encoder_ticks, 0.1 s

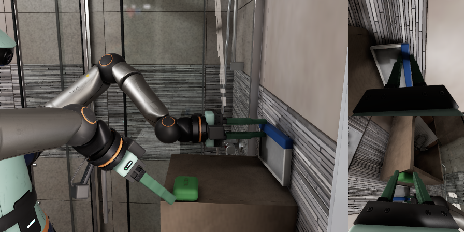R joints 138 41 -113 125 -90 47 -128, 440 -52 23, 57 42 -70, -60 80 0, 40. L joints 133 19 -139 99 -159 60 -144, 667 152 104, 100 8 1, -1 1 100, 21. Torso joints 390. Camera 494 -663 319, -5 97 -22, 100 5 0
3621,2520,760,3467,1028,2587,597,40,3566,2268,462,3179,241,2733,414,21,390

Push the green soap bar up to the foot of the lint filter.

3623,2520,761,3466,1031,2589,595,40,3562,2290,465,3190,214,2713,415,11,388
